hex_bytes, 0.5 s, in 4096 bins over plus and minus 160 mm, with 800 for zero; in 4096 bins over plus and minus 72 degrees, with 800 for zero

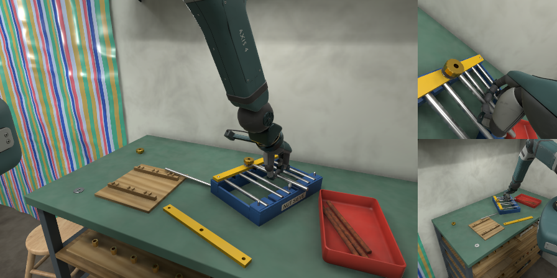R 189 349 615, 9 100 -3, 71 -5 70, 0, tips 18 36 107, 21 54 108, 6 45 63. Base. Camera 393, 0 36 93, 100 0 0

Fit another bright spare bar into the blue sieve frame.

8177FA82B7FD7F97F5FFF800800800800800800800800800800800800
